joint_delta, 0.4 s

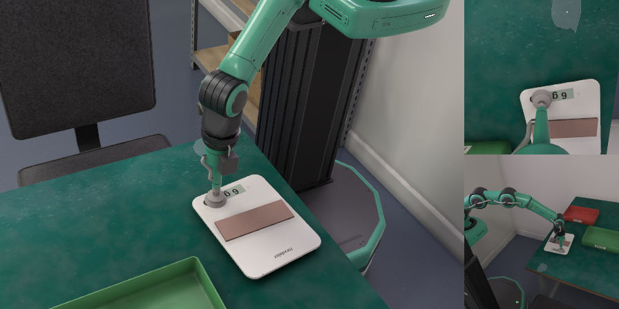R joints 65 65 16 48 1 50 -65, 306 -522 -2, 2 -1 -100, 0 100 -1, 40. Torso joints 692. Camera 915 -857 753, -65 39 -66, 46 89 7

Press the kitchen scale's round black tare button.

R508431515552500506492500
